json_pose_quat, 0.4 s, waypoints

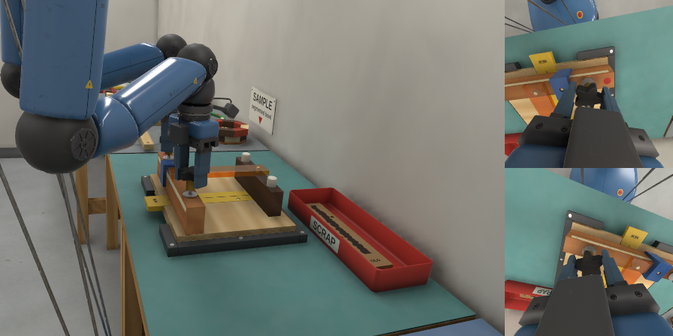R 290 -99 1004, 0 -1 -100, -28 96 -1, 47. L 340 126 1003, 0 0 -100, 53 85 0, 47. Base. Camera -86 -838 1326, 55 77 -33, 83 -55 10
{"right": {"position": [0.290, -0.099, 1.004], "rotation": [0.001, -0.139, 0.990, -0.003], "gripper": 0.047}, "left": {"position": [0.340, 0.126, 1.003], "rotation": [0.001, 0.275, 0.961, 0.001], "gripper": 0.047}, "base": [0.000, 0.000, 0.000]}

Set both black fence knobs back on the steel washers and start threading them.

{"right": {"position": [0.290, -0.099, 1.000], "rotation": [0.002, -0.139, 0.990, -0.003], "gripper": 0.034}, "left": {"position": [0.340, 0.126, 1.000], "gripper": 0.034}}
